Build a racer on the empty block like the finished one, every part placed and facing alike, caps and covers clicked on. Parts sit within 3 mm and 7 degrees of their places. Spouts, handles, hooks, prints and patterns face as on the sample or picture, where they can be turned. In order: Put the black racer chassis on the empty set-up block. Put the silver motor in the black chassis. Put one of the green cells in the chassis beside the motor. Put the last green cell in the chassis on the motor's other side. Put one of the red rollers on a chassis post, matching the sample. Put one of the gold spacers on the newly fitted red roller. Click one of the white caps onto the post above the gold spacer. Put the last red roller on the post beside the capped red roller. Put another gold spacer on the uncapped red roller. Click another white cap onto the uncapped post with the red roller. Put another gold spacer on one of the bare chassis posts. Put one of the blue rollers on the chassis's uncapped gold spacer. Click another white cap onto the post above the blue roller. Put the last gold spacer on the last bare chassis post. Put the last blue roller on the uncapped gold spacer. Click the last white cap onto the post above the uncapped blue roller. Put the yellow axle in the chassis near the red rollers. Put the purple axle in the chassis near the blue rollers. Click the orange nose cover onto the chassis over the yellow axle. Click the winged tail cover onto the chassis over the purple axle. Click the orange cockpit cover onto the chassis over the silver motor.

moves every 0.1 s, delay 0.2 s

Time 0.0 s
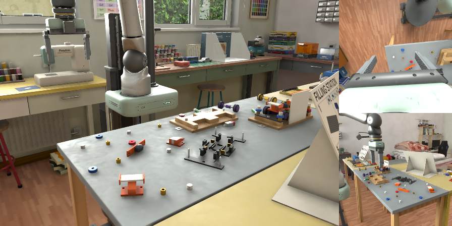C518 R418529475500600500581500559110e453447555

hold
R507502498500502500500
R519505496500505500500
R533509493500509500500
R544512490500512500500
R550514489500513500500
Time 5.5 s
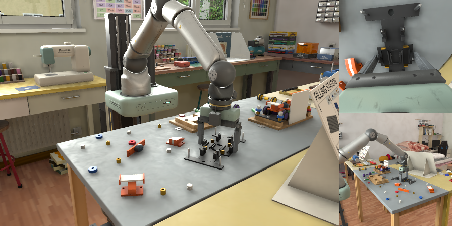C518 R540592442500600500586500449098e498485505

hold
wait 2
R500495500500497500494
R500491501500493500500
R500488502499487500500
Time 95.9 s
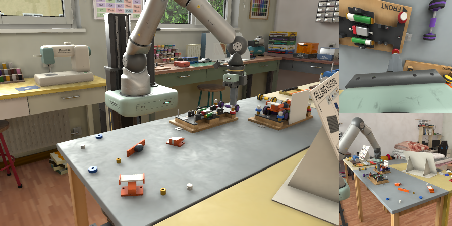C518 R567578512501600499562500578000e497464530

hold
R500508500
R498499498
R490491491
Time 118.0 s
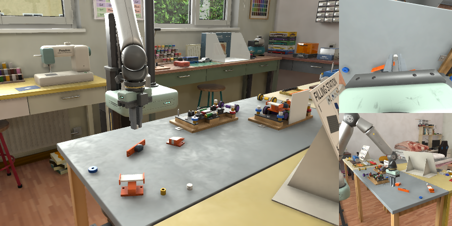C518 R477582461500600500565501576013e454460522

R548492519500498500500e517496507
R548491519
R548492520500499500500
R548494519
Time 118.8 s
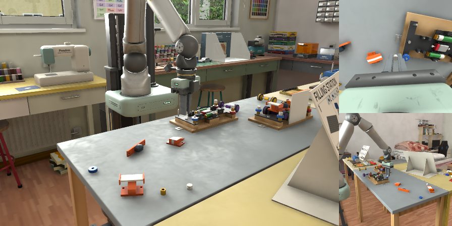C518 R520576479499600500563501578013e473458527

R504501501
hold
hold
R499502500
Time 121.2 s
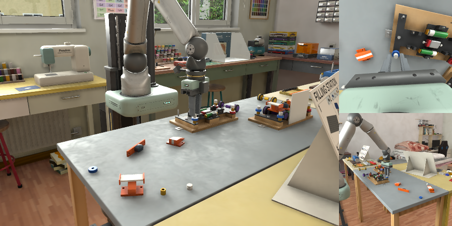C518 R525576481500600500562500578024e474458527

R500500500500500500476
hold
hold
hold
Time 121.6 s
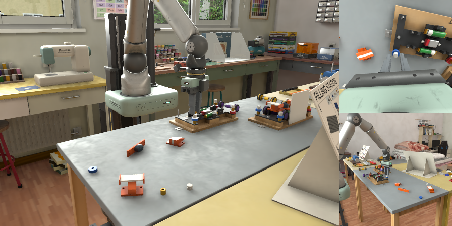C518 R525576481500600500562500578019e474458527

hold
R500503500
R500507501
R500509501
R500509500
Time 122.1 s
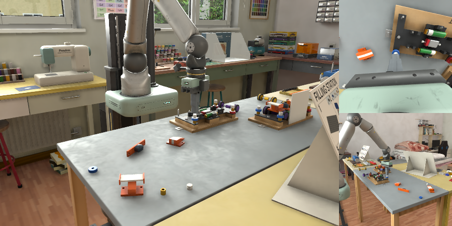C518 R525577481500600500562500578000e475458526

R500513500
R500516500
R500517500
hold
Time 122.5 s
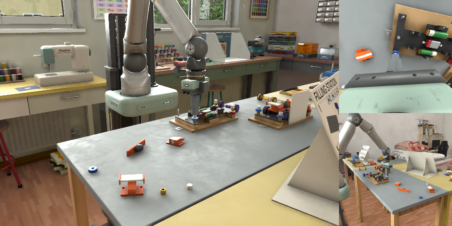C518 R525578481500600499562500578000e475458526

hold
R500508500
R499499498
R497491487499502499500
R494486473498503497500
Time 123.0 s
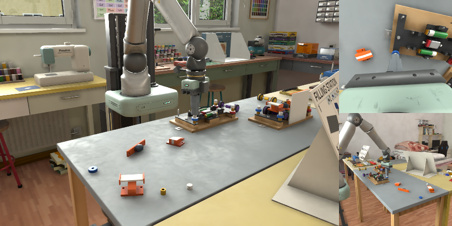C518 R525578481500600500562500578000e475459526

R490490461498503497500
R487498453498504498510
R487504449498504498509e491515474
R487505449497503497504
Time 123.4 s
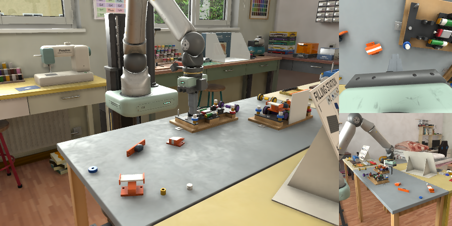C518 R521574465504600497566500575010e472461522

R486505450497503497500
R487505450497504497507
R487506450497504497500
R486506450497504498507
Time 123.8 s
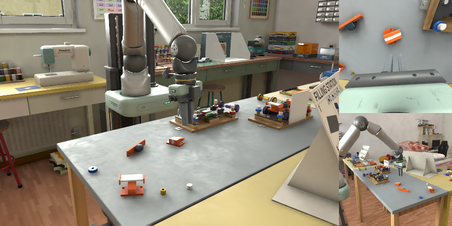C518 R516576446507600494569500572022e469467513

R487505450497504498500
R488505450496504497500
R486506450496504497500
R486506449497504498500
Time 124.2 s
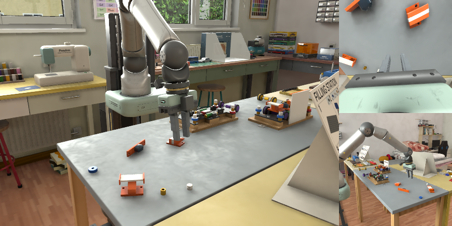C518 R510578424510599489573500568028e467477502

R487506449497504498500
R488506450497503498500
R488506451497503498500
R489508453497503498500
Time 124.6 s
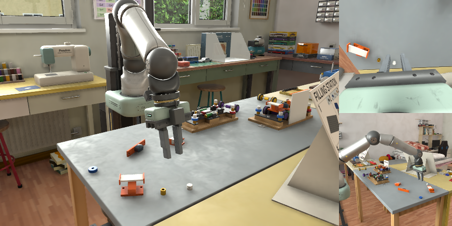C518 R504580401513598485577500563028e466491491

R491508464497503498500
R493508475497503498500
R496504487
R499501495
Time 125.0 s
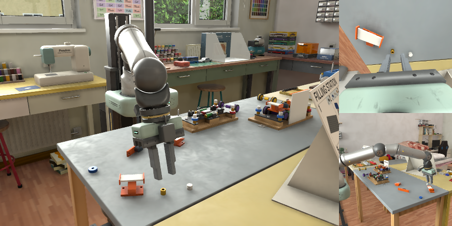C518 R500584383515597480580499560028e468515481

hold
hold
hold
R501510499
R502520498
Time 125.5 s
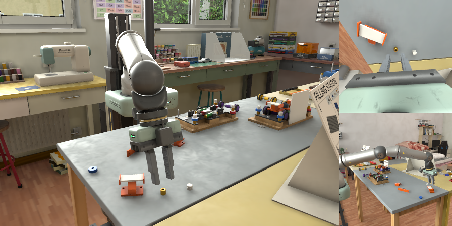C518 R499585382516597480580500559028e469517481

R502521499
R501514500
R500507500
hold
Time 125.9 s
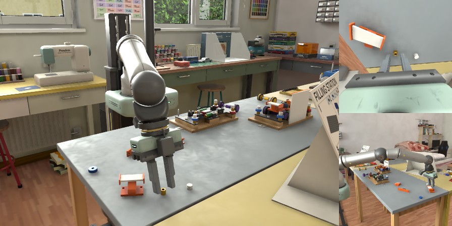C518 R500591381516597480580500559028e469521480

hold
R499500500500500500472
hold
R500500500
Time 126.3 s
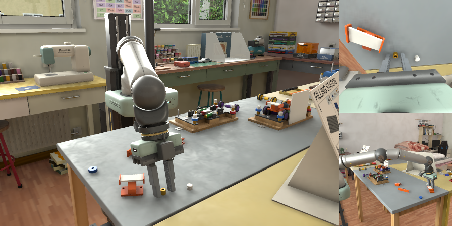C518 R500593381516597480580500559028e469521480

hold
hold
hold
R501494509
R502488520
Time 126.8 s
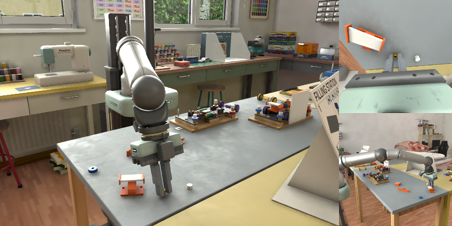C518 R500593381516597480580500559011e469521480

R503485533e484445518
R504489544500500500500e484443522
R505490552
R506492555
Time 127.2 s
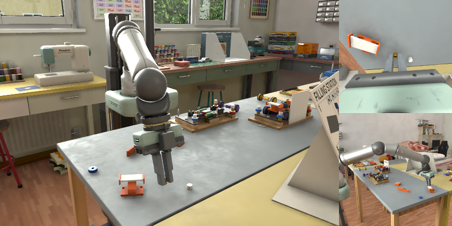C518 R501588392515597479581500559011e463499487

R506494556
R505494556
R505493555
R506493555
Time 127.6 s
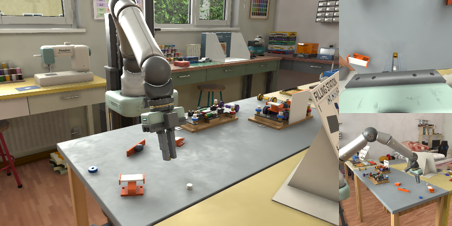C518 R503585415516596478581500559011e462479500

R506493556
R506493556
R506493555
R506493554
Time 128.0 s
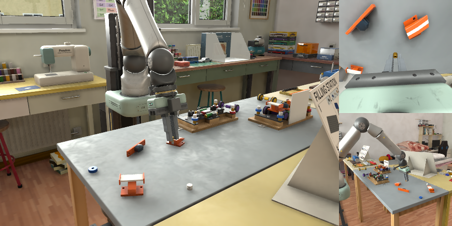C518 R505582437516596478581500559011e463468511

R506493555
R506493555
R506492555
R505492554
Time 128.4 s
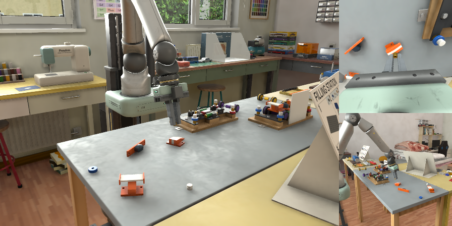C518 R508578464516596479581500559011e465455531

R505494554
R506496553
R505500544
R503504531
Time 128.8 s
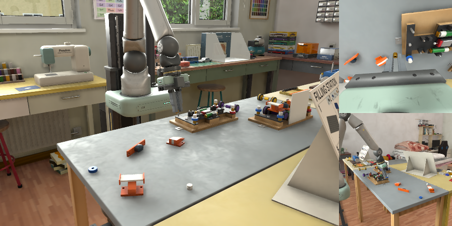C518 R510575485516596479581500559011e466450545

R502504516501499500500
hold
hold
hold
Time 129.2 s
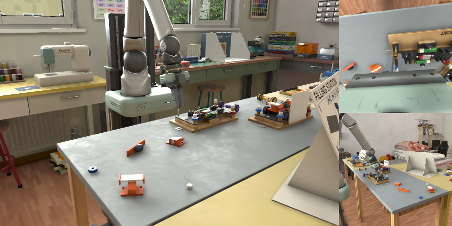C518 R511576499516597479580500560011e467447554

R500500500
R500501500
R500503500
R500504500
R500505500
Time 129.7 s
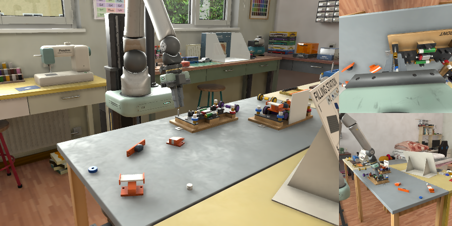C518 R511576499516597479580500560011e467447553

R500506500
R500509500
R500512500
R500513500
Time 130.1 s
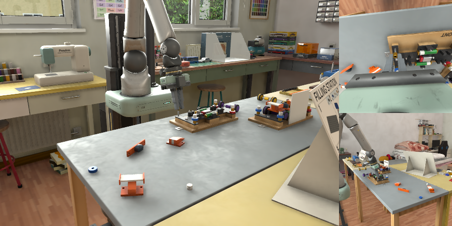C518 R511579499516597480580500560011e468448550

R500511500
R500508500
R500505500
hold
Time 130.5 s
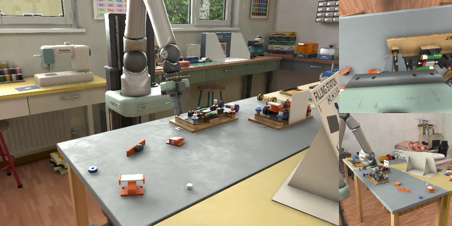C518 R511584499516597480580500560011e471450546

hold
hold
R500500500500500500511
hold
hold
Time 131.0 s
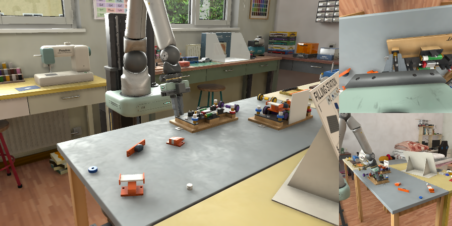C518 R511585499516597480580500560022e472450545

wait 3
R500491500
R500481499
R495474493501501501500
R489474484502501502500
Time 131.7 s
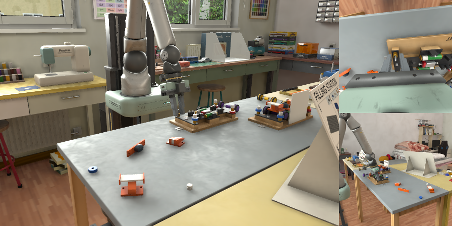C518 R511582499516597479580500560022e469449549

R481481472503501502500
R475491463503501502505e488503482
R471500458503501502500
R470505457503501502505
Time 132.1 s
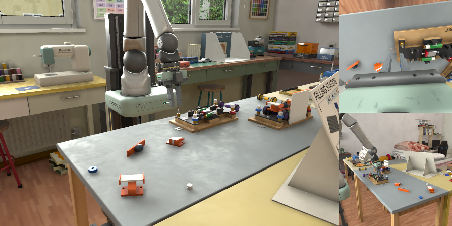C518 R507573492513597482581500559022e465448552

R472507458502501502500
R472507458502501502504
R471506458502501502500
R471507457502501502505
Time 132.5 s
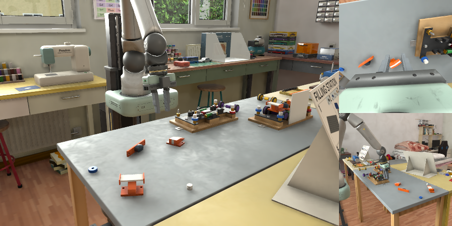C518 R493575472510599486582500558036e458453535

R472507458502501502500
R472506458503501502500
R471506458502501502500
R471507458502501502500
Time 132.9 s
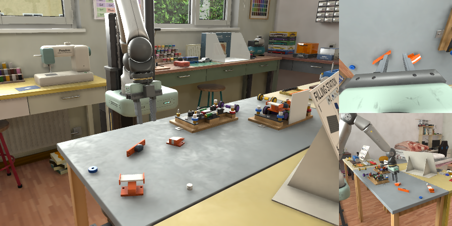C518 R480578453507599490583500556040e453460521

R472507458502501502500
R472507457502501502500e487527471
R472506458502501502500
R471507458502501502500
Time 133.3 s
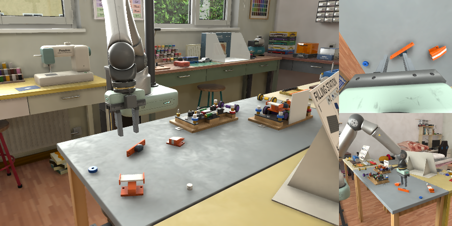C518 R469580436505600494583500555040e450468511

R472508459502501502500
R474509461502501502500
R480509469502501501500
R487508480501501501500
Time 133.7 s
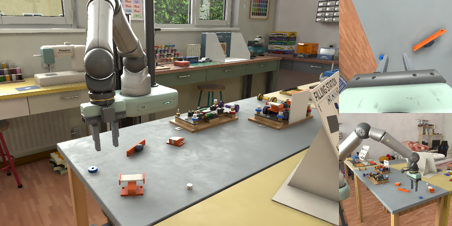C518 R455584416501600498584500554040e445486496

R493505490
hold
hold
hold
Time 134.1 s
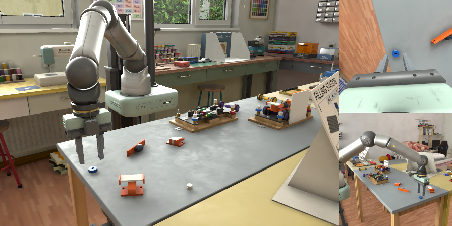C518 R450586408500600500585500553040e444493492

hold
R501509499
R501518499
R501519499
R501512500
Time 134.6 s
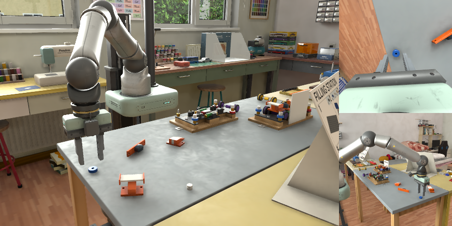C518 R451589408500600500585500553040e445495490

R500506500
hold
R500500500
R500500500500500500460
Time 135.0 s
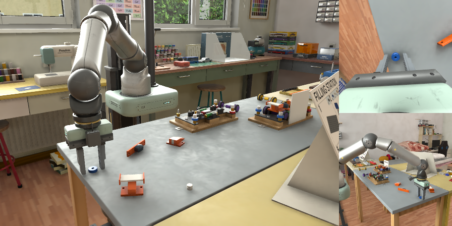C518 R451594408500600500585500553040e445496490

hold
hold
hold
hold
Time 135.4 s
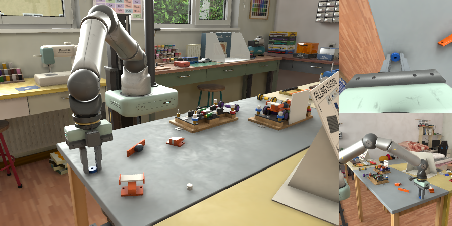C518 R451594408500600500585500553023e445496490

hold
R504493507500499500500
R510486515
R518483526500499500500
R524487536
R527489542
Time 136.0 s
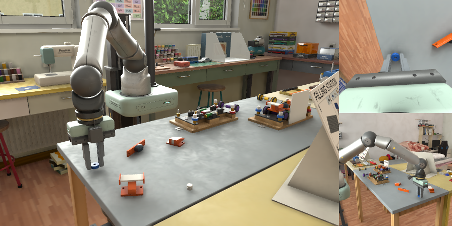C518 R454590412500600499584500554023e446488494

R528491543501499500500e508469525
R529492543
R528492544501499500500
R529492544500499500500
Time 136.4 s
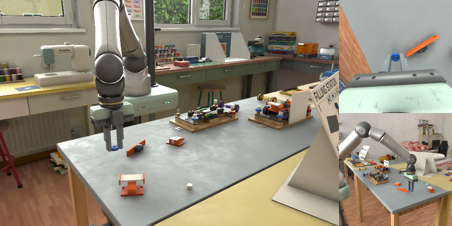C518 R465585431500600500584500555023e450474505

R528493543500499500500
R528493543
R528492543501498500500
R528492543
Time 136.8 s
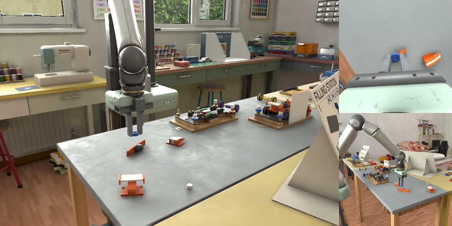C518 R476583448500600499583501556023e455466514

R528492543
R528492543500499499500
R528492543
R528493543501499500500
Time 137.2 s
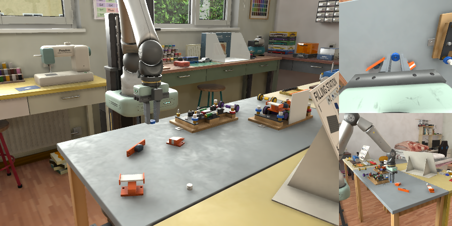C518 R489579467500600500582500557023e461457526

R529493543
R528495543501499500500
R526498541500499500500
R521503531500499500500
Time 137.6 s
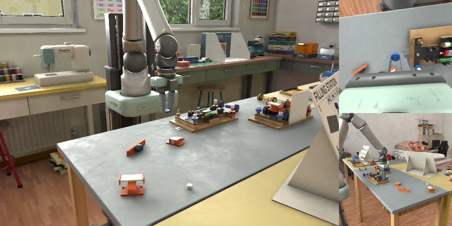C518 R502576488500600500581500559023e467451541

R514506520
R507506510
R502502503
hold
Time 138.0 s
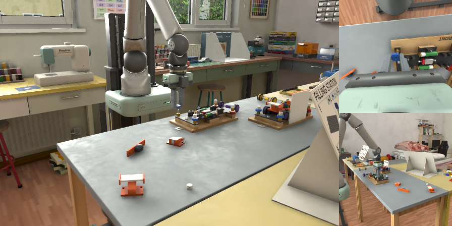C518 R510577500500600500580500560023e470450544

hold
R500500500500499500500
hold
R500502500
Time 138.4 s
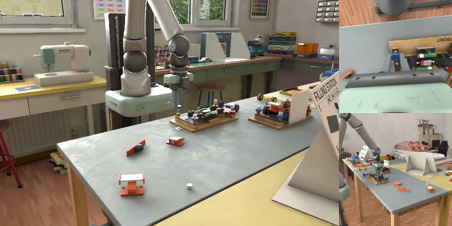C518 R510577501500600500580500560023e470450544

R500504500
R500505500
R500505500
R500507500e499503491
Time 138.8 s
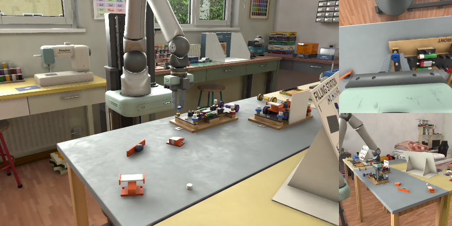C518 R510579501500600500580500560023e470451542

R500509500
R500509500
R500506500
hold
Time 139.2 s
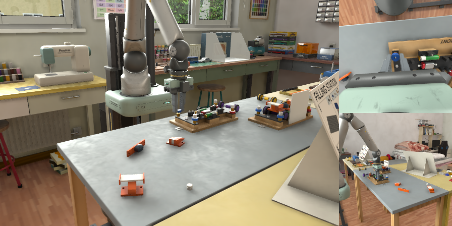C518 R510582501500600500580500560023e470451539

hold
hold
R500500500500500500511
hold
hold
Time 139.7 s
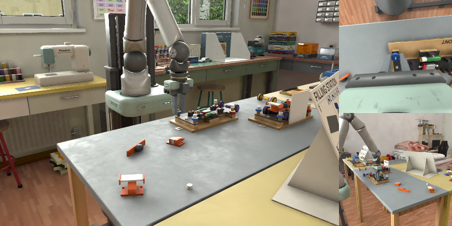C518 R510583501500600500580500560028e470452538

hold
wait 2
R500491496499501499500
R501482489
R501483472498501499500
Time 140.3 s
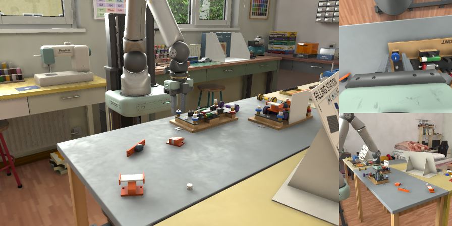C518 R510581500500600499580500560034e470451539

R502490456497501498500
R502496448497502498500
R502501446498502498497
R502504445497501498500
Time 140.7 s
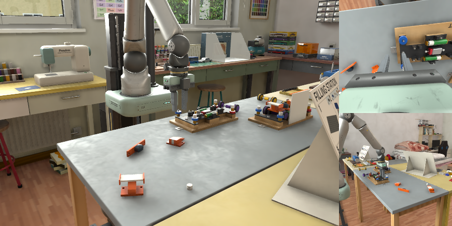C518 R511576486503600496581500559034e468452538

R501504445497501498500
R502503446497502498500
R502504445496502498500
R502504446496501498500
